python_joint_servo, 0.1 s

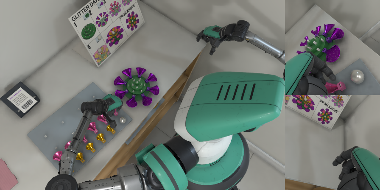R joints 105 103 -66 138 -92 80 -143, 388 -331 1032, -1 -1 -100, 100 -1 -1, 52, tips 15 1 125, 15 92 126, 6 43 74, -10 40 66, -22 39 59. L joints 120 72 -120 123 113 -46 -43, 410 158 854, 0 -1 -100, -17 99 -1, 11, tips 15 -28 124, 15 -66 126, 6 -43 74, -10 -40 66, -21 -39 60. Torso joints 190. Camera 27 384 1938, 31 -32 -89, -59 -80 8
right.servo_j([1.828, 1.793, -1.148, 2.401, -1.601, 1.395, -2.502])
right.gripper.move(0.052)
right.move_thumb(0.015, 0.001, 0.125)
right.move_index(0.015, 0.092, 0.126)
right.move_middle(0.006, 0.043, 0.074)
right.move_ring(-0.010, 0.040, 0.066)
right.move_little(-0.022, 0.039, 0.059)
left.servo_j([2.087, 1.251, -2.093, 2.147, 1.977, -0.804, -0.750])
left.gripper.move(0.011)
left.move_thumb(0.015, -0.028, 0.124)
left.move_index(0.015, -0.066, 0.126)
left.move_middle(0.006, -0.043, 0.074)
left.move_ring(-0.010, -0.040, 0.066)
left.move_little(-0.021, -0.039, 0.060)
torso.move(0.190)

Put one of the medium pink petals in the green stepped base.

right.move_thumb(0.015, 0.001, 0.124)
right.move_middle(0.006, 0.043, 0.075)
right.move_little(-0.021, 0.039, 0.060)
left.servo_j([2.077, 1.241, -2.096, 2.145, 1.969, -0.790, -0.746])
left.move_middle(0.006, -0.044, 0.074)
